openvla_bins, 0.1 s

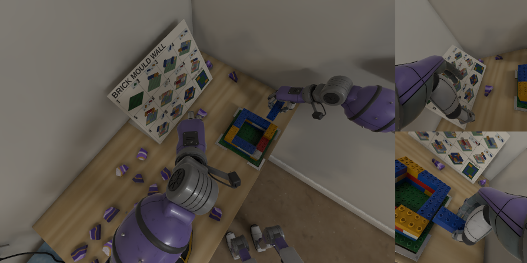R 327 -98 751, 2 35 94, -83 -52 21, 25, tips 16 26 124, 24 67 125, 7 66 125, -10 40 59. L -4 15 518, 0 11 99, 9 99 -11, 74, tips 15 -2 124, 23 -91 125, 6 -91 125, -10 -40 66. Base. Camera 769, -2 -35 -94

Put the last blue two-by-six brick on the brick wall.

120 144 117 128 128 128 28 128 128 128 128 128 128 128 128 128 128 128 128 128 128 128 128 128 128 197 128 128 128 128 128 128 128 128 128 128 128 128 128 128 128
